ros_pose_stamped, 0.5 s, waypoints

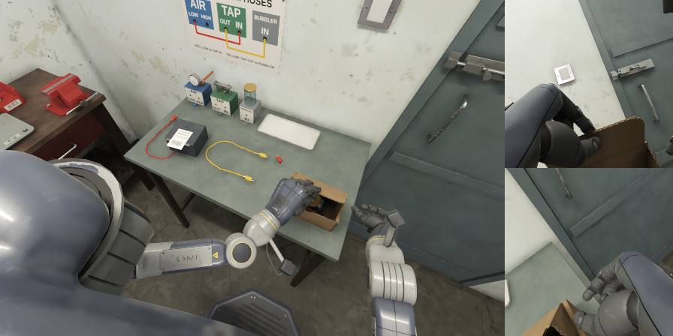R 462 -117 137, 57 60 -56, 63 -76 -16, 6, tips 15 32 125, 16 62 125, 7 44 75, -10 41 66, -22 39 59. L 420 10 199, 76 -46 -46, -51 1 -86, 0, tips 15 -39 124, 16 -53 126, 7 -45 63, -10 -42 56, -22 -42 51. Base. Head 26 55. Camera 96 32 706, 52 25 -82, 44 -90 0
right_pose: {position: {x: 0.4616, y: -0.1173, z: 0.1375}, orientation: {x: -0.843, y: -0.266, z: -0.411, w: 0.224}}
right_gripper: {position: 0.0061}
right_thumb: {thumb_x: 0.0151, thumb_y: 0.0317, thumb_z: 0.1247}
right_index: {index_x: 0.0156, index_y: 0.0620, index_z: 0.1254}
right_middle: {middle_x: 0.0066, middle_y: 0.0437, middle_z: 0.0746}
right_ring: {ring_x: -0.0096, ring_y: 0.0405, ring_z: 0.0658}
right_little: {little_x: -0.0215, little_y: 0.0392, little_z: 0.0593}
left_pose: {position: {x: 0.4195, y: 0.0101, z: 0.1992}, orientation: {x: -0.513, y: 0.682, z: -0.483, w: 0.195}}
left_gripper: {position: 0.0000}
left_thumb: {thumb_x: 0.0153, thumb_y: -0.0392, thumb_z: 0.1241}
left_index: {index_x: 0.0164, index_y: -0.0526, index_z: 0.1256}
left_middle: {middle_x: 0.0066, middle_y: -0.0450, middle_z: 0.0627}
left_ring: {ring_x: -0.0104, ring_y: -0.0425, ring_z: 0.0558}
left_little: {little_x: -0.0222, little_y: -0.0417, little_z: 0.0506}
base: {forward: 0.0000, left: 0.0000, turn_left: 0.000}
head: {pan: 0.452, tilt: 0.958}

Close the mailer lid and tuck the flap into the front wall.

right_pose: {position: {x: 0.5074, y: -0.1267, z: 0.1321}, orientation: {x: -0.785, y: -0.436, z: -0.362, w: 0.250}}
right_gripper: {position: 0.0055}
right_thumb: {thumb_x: 0.0151, thumb_y: 0.0318, thumb_z: 0.1247}
right_index: {index_x: 0.0156, index_y: 0.0622, index_z: 0.1260}
right_middle: {middle_x: 0.0066, middle_y: 0.0437, middle_z: 0.0747}
right_little: {little_x: -0.0214, little_y: 0.0394, little_z: 0.0595}
left_pose: {position: {x: 0.4206, y: 0.0090, z: 0.1987}, orientation: {x: -0.540, y: 0.668, z: -0.453, w: 0.237}}
left_thumb: {thumb_x: 0.0153, thumb_y: -0.0503, thumb_z: 0.1201}
left_index: {index_x: 0.0184, index_y: -0.0396, index_z: 0.1206}
left_middle: {middle_x: 0.0066, middle_y: -0.0450, middle_z: 0.0625}
left_ring: {ring_x: -0.0106, ring_y: -0.0427, ring_z: 0.0557}
left_little: {little_x: -0.0219, little_y: -0.0416, little_z: 0.0505}
base: {forward: 0.0000, left: 0.0002, turn_left: 0.000}
